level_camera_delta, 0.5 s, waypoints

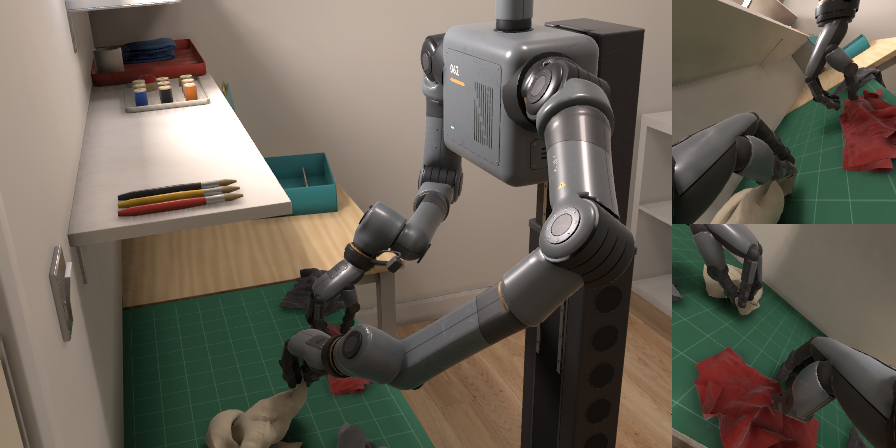R -43 732 1260, 0 100 1, -97 1 -25, 17, tips 17 30 123, 25 64 124, 6 64 124, -14 63 121. L -93 723 1094, -29 90 33, 62 44 -65, 0, tips 15 -40 125, 24 -51 125, 6 -51 126, -13 -47 121. Base. Camera 1581, -2 38 93, 100 6 0

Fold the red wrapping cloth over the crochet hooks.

R500500500501500499503t500499500i500500500m500502500r500502500 L476512486498493497500t504476491i499513495m500510495r500500500 B500500500
